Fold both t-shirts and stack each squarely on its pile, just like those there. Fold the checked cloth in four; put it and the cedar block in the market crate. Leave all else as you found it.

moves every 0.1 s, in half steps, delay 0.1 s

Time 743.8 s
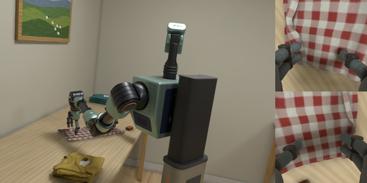C511 R470647687478596515441475577066t500457646i512540647m488541646e537613623 L414647639490596526560527425066t500541646i512458647m488458647e467613561

R521496514517502499500t500505500i500495500m500495500 L490496478503498516500t500495500i500505500m500505500
R516496510513502500500t500505500i500495500m500495500 L492496484502498512500t500495500i500505500m500505500
R512496506507500499500t500505500m500495500 L494496487502498509500i500505500m500505500
R507496502504500499500t500506499i500496500m500496500 Lt500495499i500504500m500504500
Rt500502500i500499500m500498500 L499498496500500503500t500499500i500502500
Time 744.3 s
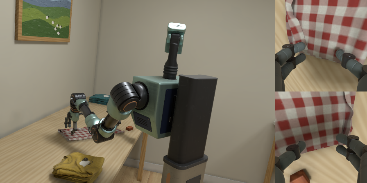C511 R474647691479594526442467574052t500465646i512534647m488534646e539616620 L411647635479593529558536427052t500535646i512465647m488465647e470617558

Lm500501500
R502498499
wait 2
L503498500
L501498502
hold
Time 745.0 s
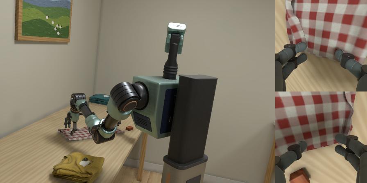C511 R475647691480594527442466574050t500466646i512533647m488533646e539616620 L411647635478593528558536427050t500534646i512467647m488467647e470617559

hold
hold
B504500500
B515500500
L500500500 B529500500
B538500500
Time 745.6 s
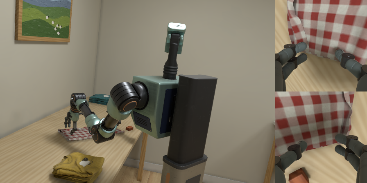C511 R474646691479594527442466574050t500466646i512533647m488533646e538616622 L410646636478593529558536427050t500534646i512467647m488467647e469617560

B537500500
B526500500
hold
hold
hold
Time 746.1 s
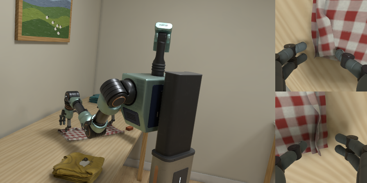C511 R463648705480594526442467574050t500466646i512533647m488533646e528616633 L399648649478594528558535427050t500534646i512467647m488467647e459617571

hold
hold
hold
hold
hold
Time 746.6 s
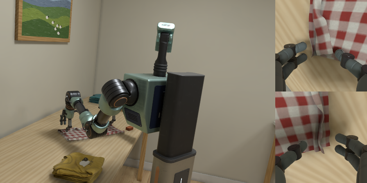C511 R464647703480594526442467574050t500466646i512533647m488533646e529616633 L400647648478593528558536427050t500534646i512467647m488467647e459617571

hold
hold
R498504501 L501504502
R497508503 L501508504
R497512505 L503512507
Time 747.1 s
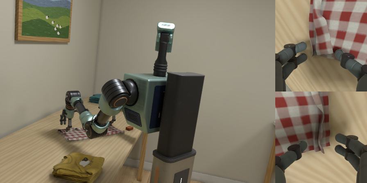C511 R464647703480594527442466574050t500466646i512533647m488533646e529616632 L400647648478593528558536427050t500534646i512467647m488467647e459617571

R497512505501500502500 L503514507
R497512505 L505514506
R497510503 L504510505
R497504503 L501504504
R497500505 L497500505
